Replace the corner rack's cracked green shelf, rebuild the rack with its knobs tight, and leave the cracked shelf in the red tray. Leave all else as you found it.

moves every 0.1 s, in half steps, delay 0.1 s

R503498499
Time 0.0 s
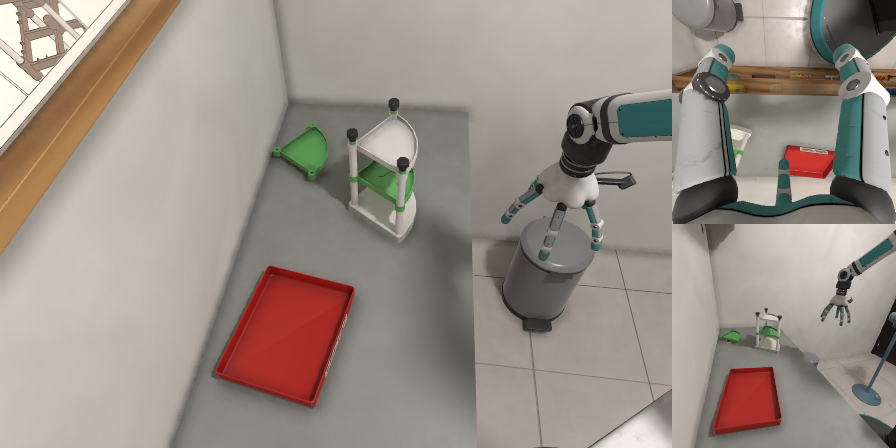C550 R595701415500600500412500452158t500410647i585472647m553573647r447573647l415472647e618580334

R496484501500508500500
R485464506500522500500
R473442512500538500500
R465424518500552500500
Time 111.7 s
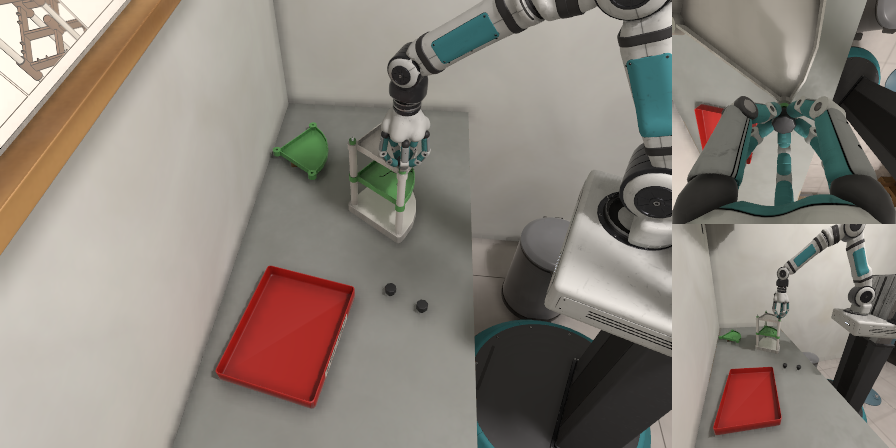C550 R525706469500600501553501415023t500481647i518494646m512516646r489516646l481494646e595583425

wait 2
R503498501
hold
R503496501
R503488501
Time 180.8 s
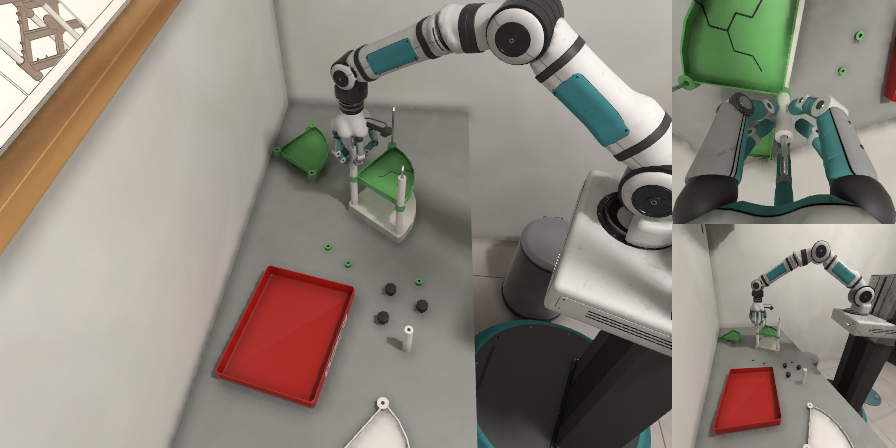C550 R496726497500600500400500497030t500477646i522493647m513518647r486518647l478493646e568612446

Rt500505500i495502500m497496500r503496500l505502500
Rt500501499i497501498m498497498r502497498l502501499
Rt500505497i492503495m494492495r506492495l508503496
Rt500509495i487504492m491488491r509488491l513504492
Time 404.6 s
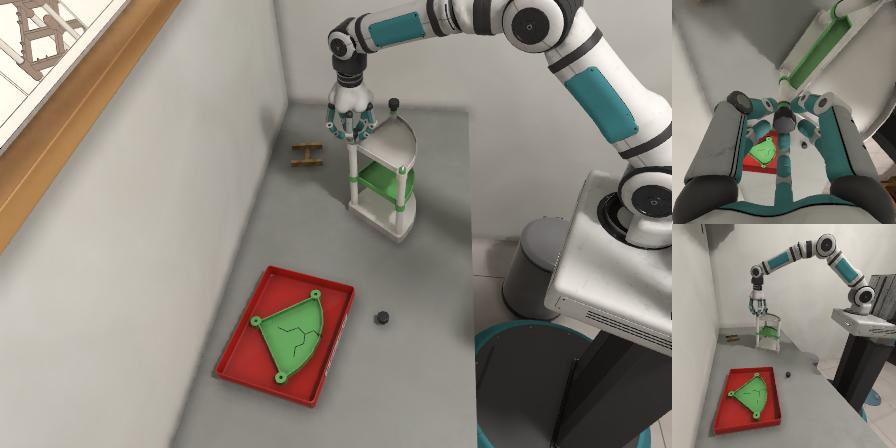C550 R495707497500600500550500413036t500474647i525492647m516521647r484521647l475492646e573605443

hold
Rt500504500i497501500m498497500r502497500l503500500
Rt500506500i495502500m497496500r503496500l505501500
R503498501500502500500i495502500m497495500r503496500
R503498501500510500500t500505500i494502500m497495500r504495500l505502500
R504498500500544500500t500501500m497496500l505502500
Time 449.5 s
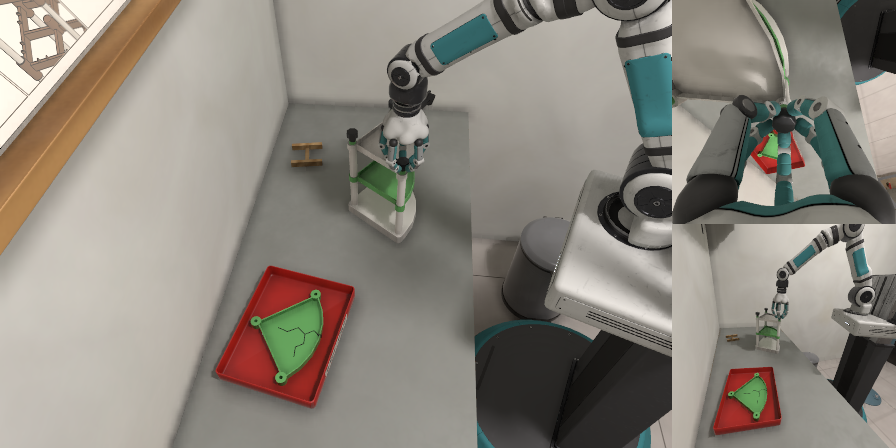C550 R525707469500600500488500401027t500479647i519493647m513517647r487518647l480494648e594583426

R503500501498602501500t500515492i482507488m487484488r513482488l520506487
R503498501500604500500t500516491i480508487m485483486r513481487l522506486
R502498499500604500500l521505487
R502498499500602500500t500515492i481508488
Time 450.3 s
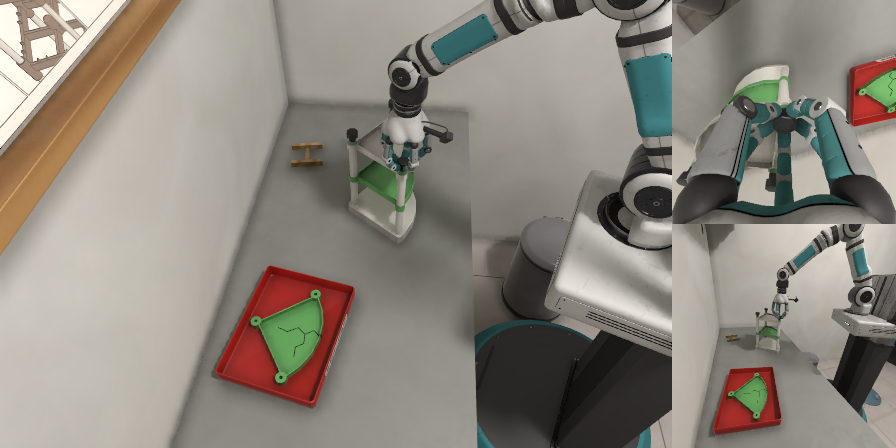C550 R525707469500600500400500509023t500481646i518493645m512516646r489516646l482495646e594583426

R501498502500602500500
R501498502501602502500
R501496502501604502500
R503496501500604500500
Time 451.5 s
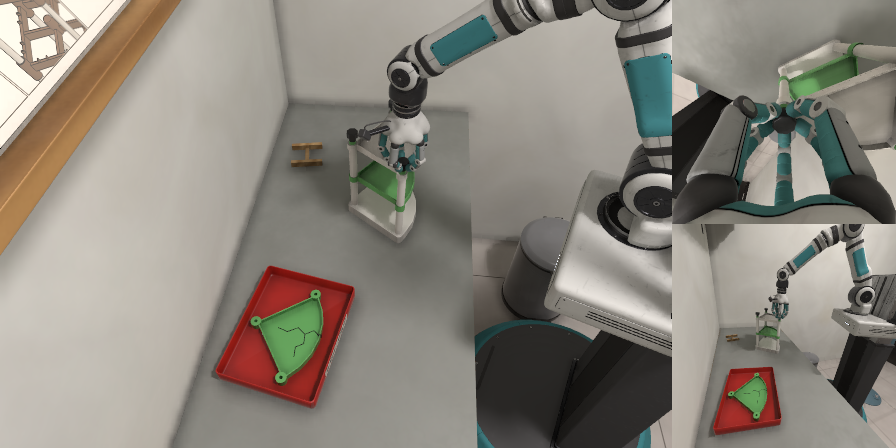C550 R525707469500600500553500585023t500481646i518493645m512515646r489516646l482495646e594583426

R503496501500562500500
R503496501500562500500i481510488m484485488r511482488l521503488
R503496501500560500500
R504496503500560500500
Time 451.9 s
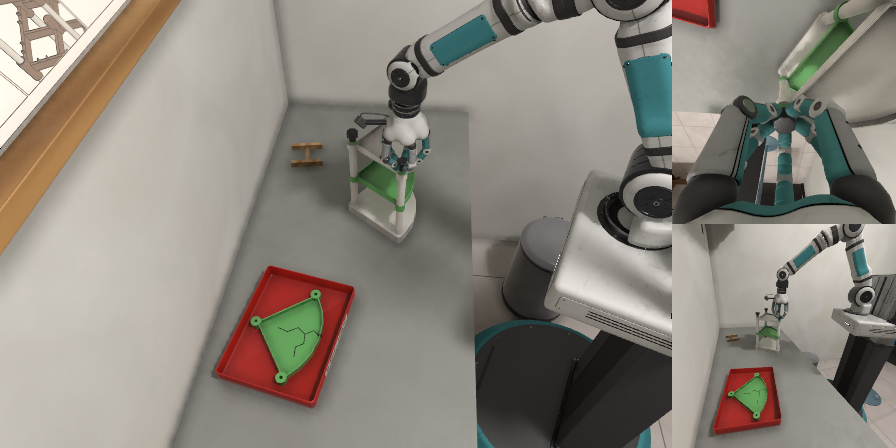C550 R525707469500600500588500548023t500481646i518493645m513515646r490517646l482495646e594583426

R504496503500562500500i482511488m482485487r510481488l521501488
R503496501500552500500
R503496501500536500500
R503496501500524500500i482512488m481486487r509480488l522500488
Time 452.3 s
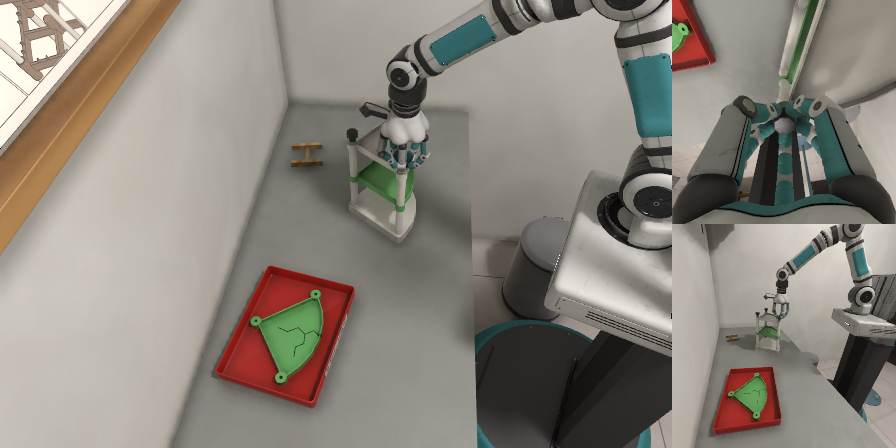C550 R525707469501600500599499511023t500481646i518492645m513515646r490517646l482496646e594584426

R504496503500522500500
R504496503500522500500
R504496503500522500500i482513488m480487487r508480489l522499488
R504496503500516500500
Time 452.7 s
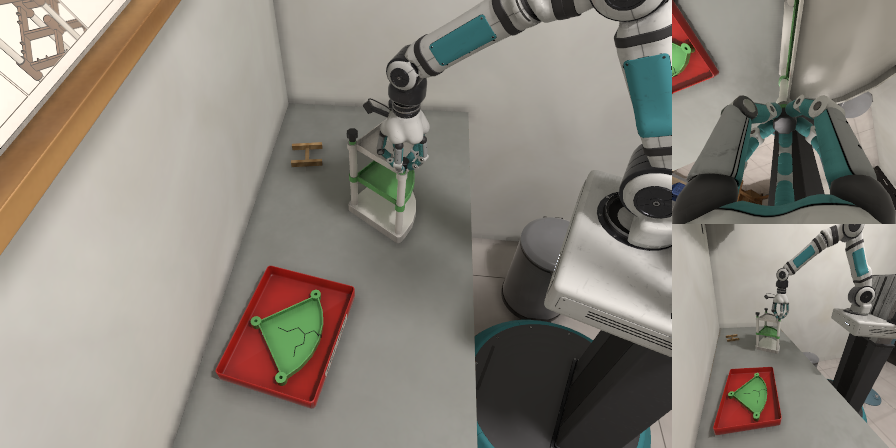C550 R525707469501600500600499497023t500481646i518492645m513515646r490517646l482496646e594584426

hold
R503496501500504500500i482514488r507479488l522498488
R503498501500500500500
hold
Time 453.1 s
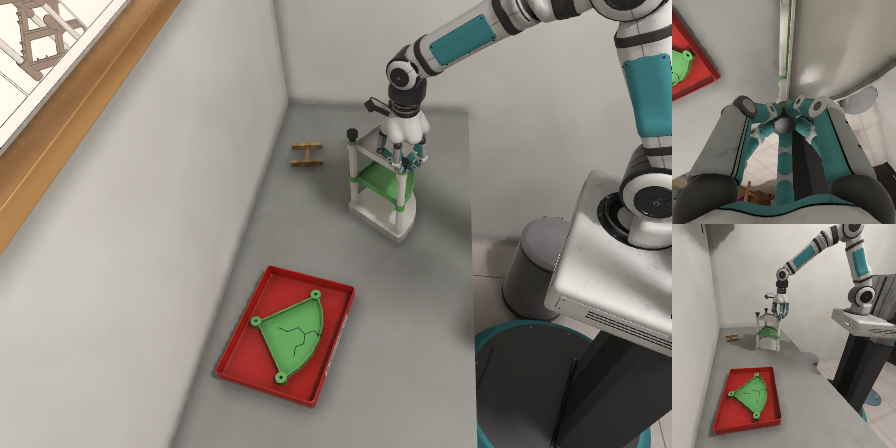C550 R525707469501600500600499491023t500481646i518492646m513515646r490517646l482495646e594584426

Rm479488487l522497488
Ri483515488
hold
Rt501514493i483510489m483486488r509483490l520501489
Rt500506497i492506496m492494496r503491496l509499496
Rt500499500i500500501m499500500r500499500l500499500
Ri501500500m500501500r499500500
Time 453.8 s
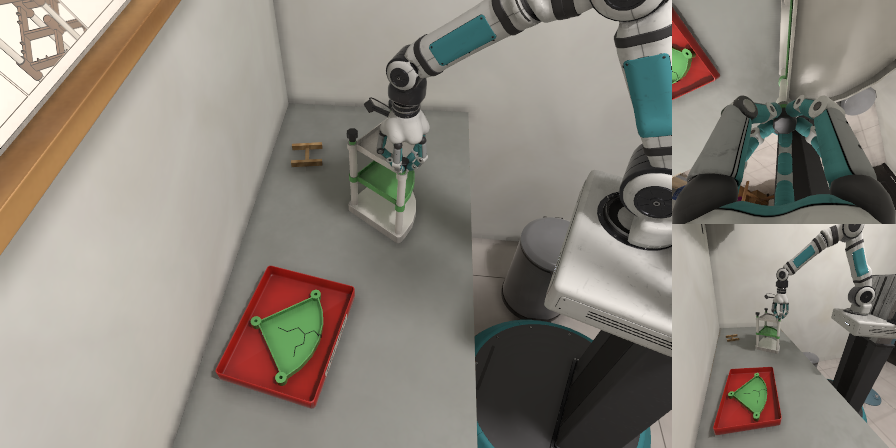C550 R525707469501600500600499492024t500481646i518492646m514515646r490517646l481495646e594584426

Rr499500500l500499500
Rt500500499i501501499m500501499r499500499l500500499
R503498501t500499499i502500499m500502499r499501499l499499499
R503482501t500494500i506499500m503505500r496504500l494498500
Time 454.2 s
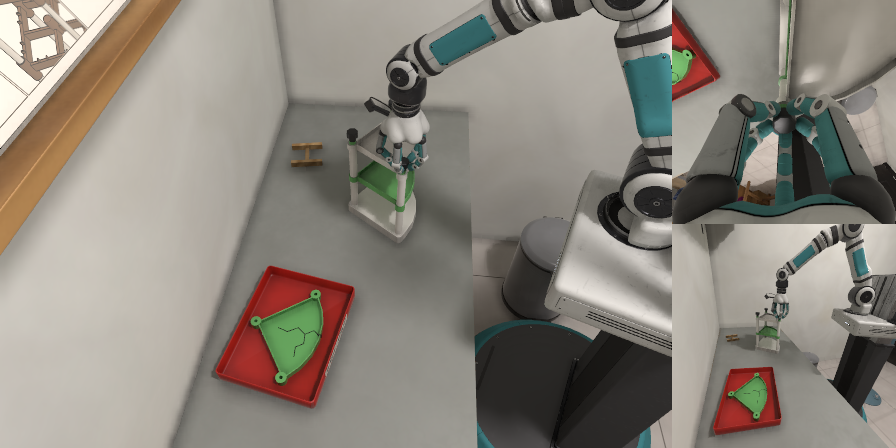C550 R525707469501600500600499492028t500479646i520492646m515517646r489519646l479495646e594584426

R503458501t500489500i510498500m504508500r493508500l490495500
R504452498500482500500t500488501i512498501m506510501r492509501l489495501
R504464495500458500500t500489500i512497500m506510500r492509500l489495500
R503470492500434500500t500490500i512497500m507510500r493509500l489496500
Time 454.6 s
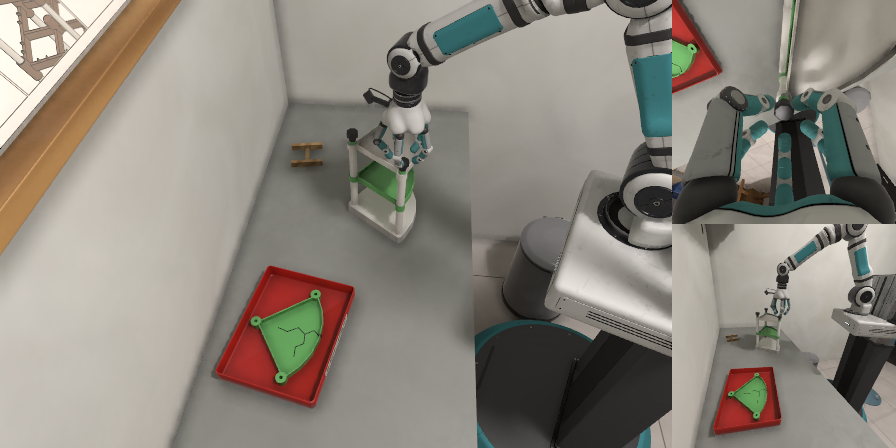C550 R525701469501600500600499496045t500469646i529490646m518524646r483525646l471491646e597582424

R504466486500414500500t500489500i511496500m507510500r493509500l489496500
R507462483500404500500t500489500i511496500m507510500r493509500l489497500
R508462477500402500500t500489500i511496500m507510500r493509500l489497500
R509464475499400498500t500489500i511497500m507510500r493509500l489497500
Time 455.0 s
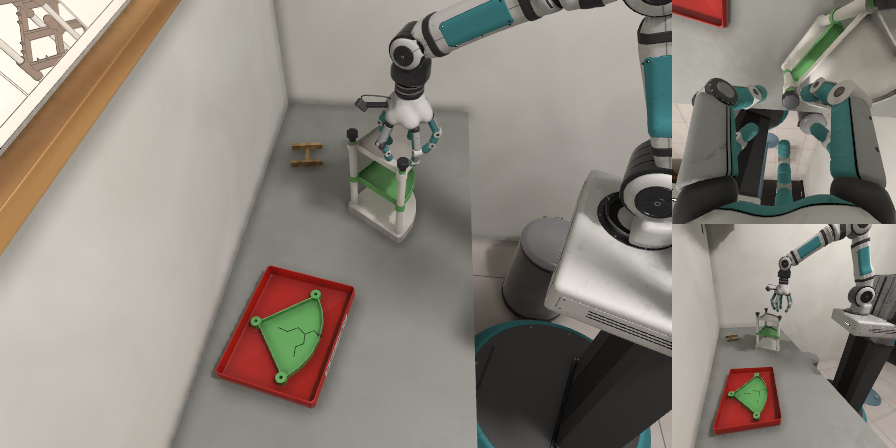C550 R525693465501600501579499561076t500454646i544485646m527537646r474537647l457486646e601580421

R508464473499400498500t500489500i512497500m507510500r493510500l489496500
R507466471498400501500t500489500i512497500m507510500r493510500l489496500
R509466470498400501500t500489500i511496500m506510500r493510500l488496500
R511468469499402498500t500489500i511496500m506509500r493509500l488496500
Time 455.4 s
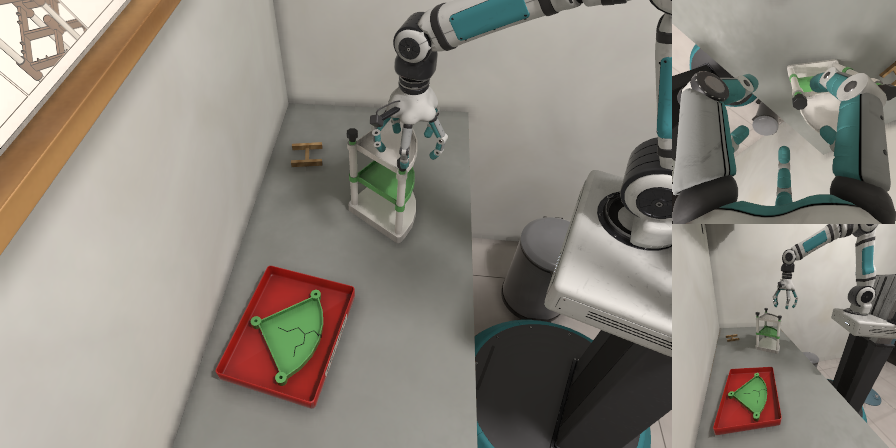C550 R526686460500600501525499597101t500441646i556482646m535547647r466547647l445482647e606577416

R509468470500404500500t500489500i511496500m507509500r493509500l489496500
R507470471500412500500t500489500i511496500m507509500r493509500l489497500
R509474475500422500500t500489500i511497500m507509500r493509500l489497500
R509480482499440498500t500488500i511497500m507509500r493509500l489497500
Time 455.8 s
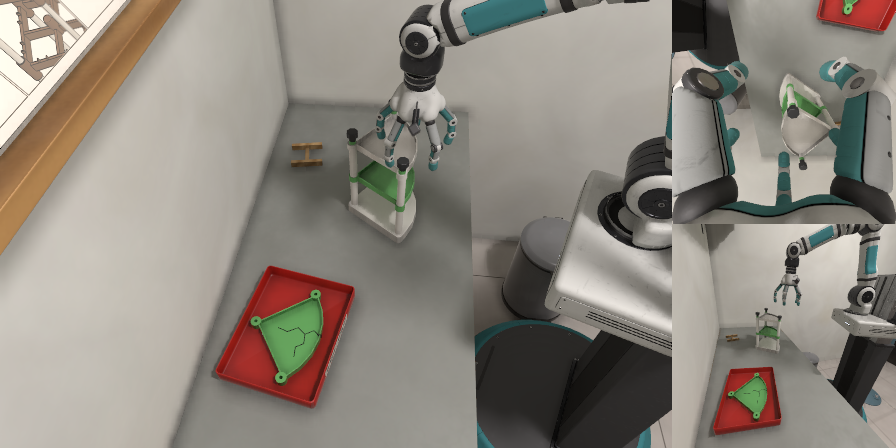C550 R528679453500600501450499586133t500425647i571477647m544560647r457560647l430477647e612575412

R505484488499458498500t500488500i511497500m507509500r493509500l489496500
R503492494500476500500t500490500i509497500m506508500r494509500l490496500
Rm503505500l494498500
R503498501t500498500
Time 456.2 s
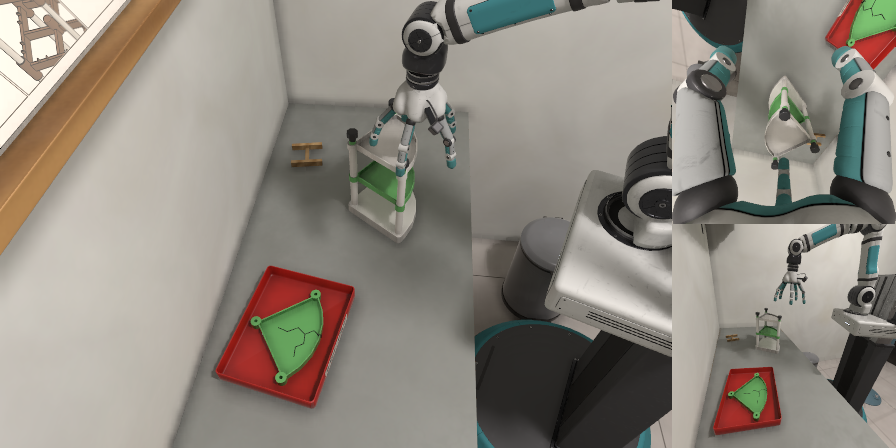C550 R529677450500600501428499569158t500411647i585473646m553572647r448572647l415472647e614575411

hold
hold
hold
hold
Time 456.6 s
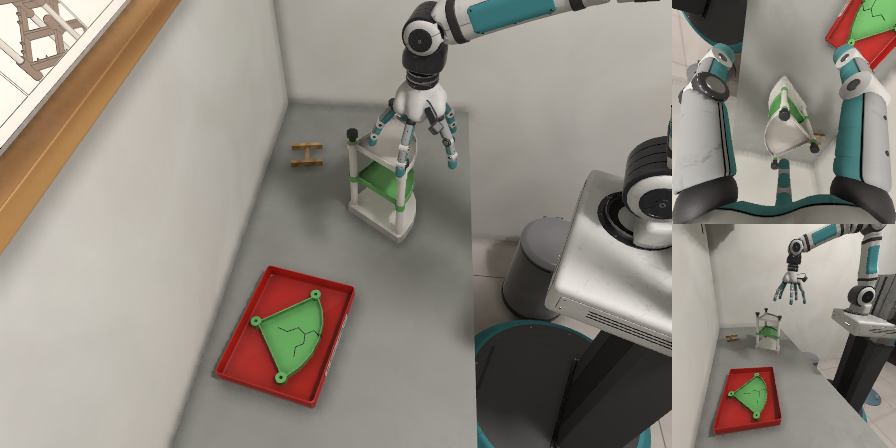C550 R528677450500600501428499569158t500410647i585472647m553573647r447573647l414472647e614575411

hold
hold
hold
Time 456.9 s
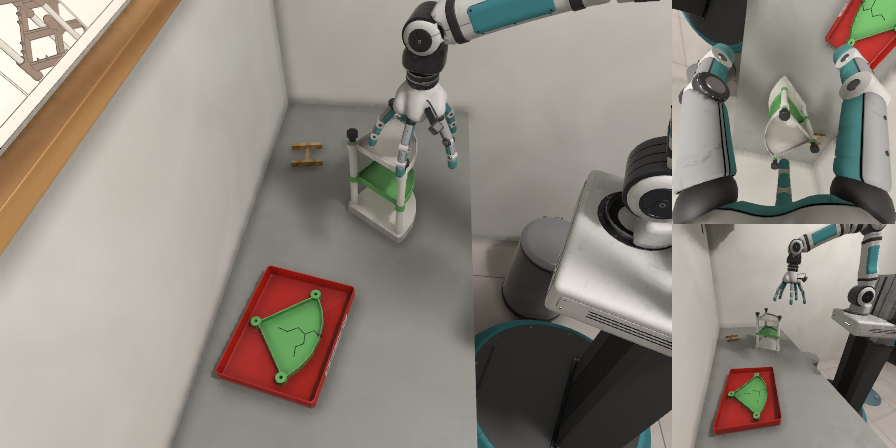C550 R528677450500600501428499570158t500410647i585472647m553573647r447573647l414472647e614575411

hold
hold
hold
hold
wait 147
done
